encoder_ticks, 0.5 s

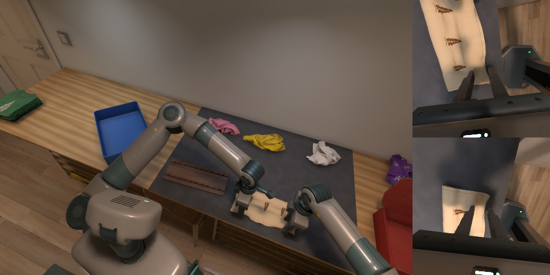R joints 130 66 -121 122 -72 86 -48, 472 -367 938, 0 6 -100, -99 -15 -1, 36. L joints 116 -7 -99 97 113 -74 17, 442 -187 937, 1 -4 -100, -99 -14 -1, 38. Torso joints 571. Base. Camera -1 -242 1820, 59 33 -74, 52 -85 3
3531,2803,673,3434,1233,3021,1506,36,3364,1974,922,3149,3337,1209,2239,38,571,0,0,2048

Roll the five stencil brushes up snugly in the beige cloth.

3524,2794,664,3450,1203,3026,1529,36,3358,1957,912,3136,3346,1189,2236,36,571,0,0,2048
